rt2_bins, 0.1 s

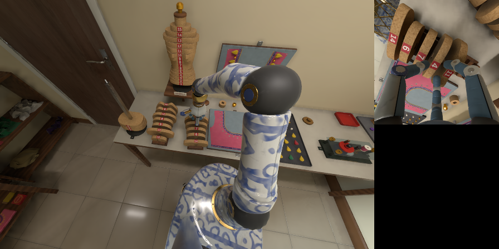R 423 260 125, 0 0 -100, 96 28 0, 34, tips 0 -25 147, 22 13 147, -21 13 147. Base. Camera 5 174 743, 50 18 -84, 33 -94 0

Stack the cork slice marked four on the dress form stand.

0 128 128 126 128 128 128 195 128 128 128 128 128 128 128 128 128 128 128 128
